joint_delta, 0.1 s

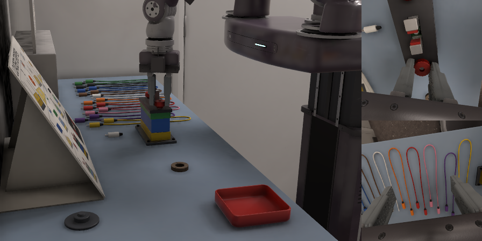R joints 52 9 29 120 0 22 -52, 235 -413 1059, 0 0 -100, 0 100 0, 94. L joints -45 32 37 85 -1 25 113, 340 -86 963, 0 1 -100, -92 39 0, 27. Torso joints 836. Base. Camera 671 1015 1264, -32 -90 -29, -94 33 1

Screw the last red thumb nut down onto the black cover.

R501500500500501500499500 L501501498501509500219496 B500500500
